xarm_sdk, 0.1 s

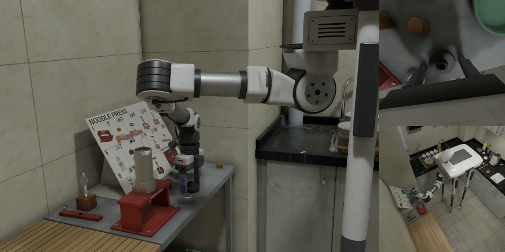R 626 -144 15, 0 0 -100, -13 -99 0, 74. Base. Camera 126 920 501, 41 -88 -23, -91 -42 -4
arm.set_servo_cartesian([626.1, -144.2, 15.3, 179.9, -0.3, -7.4])
arm.set_gripper_position(573)
base.move(0.0, 0.0, 0.0)

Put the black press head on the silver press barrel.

arm.set_servo_cartesian([625.9, -144.3, 15.5, 179.9, -0.3, -7.4])
arm.set_gripper_position(388)
